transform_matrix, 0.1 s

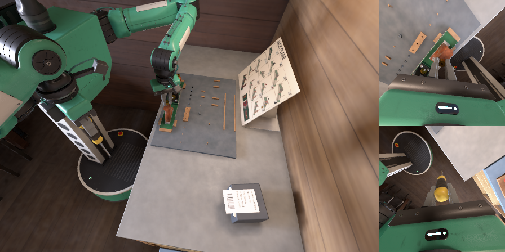R 375 -257 335, 0 1 -100, 94 -35 -1, 28. L 452 67 142, 0 0 -100, -76 -65 0, 16. Base. Camera 694 -435 716, -15 57 -81, 95 31 4
right matrix: 0.348 0.937 -0.005 0.375 0.937 -0.348 0.013 -0.257 0.011 -0.009 -1.000 0.335; gripper: 0.028
left matrix: 0.652 -0.758 -0.002 0.452 -0.758 -0.652 -0.003 0.067 0.001 0.004 -1.000 0.142; gripper: 0.016
base: 0.000 0.000 0.000

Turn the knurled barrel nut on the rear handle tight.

right matrix: 0.348 0.937 -0.004 0.375 0.937 -0.348 0.013 -0.257 0.011 -0.009 -1.000 0.335; gripper: 0.000
left matrix: 0.423 -0.906 0.000 0.452 -0.906 -0.423 -0.010 0.067 0.009 0.005 -1.000 0.143; gripper: 0.000
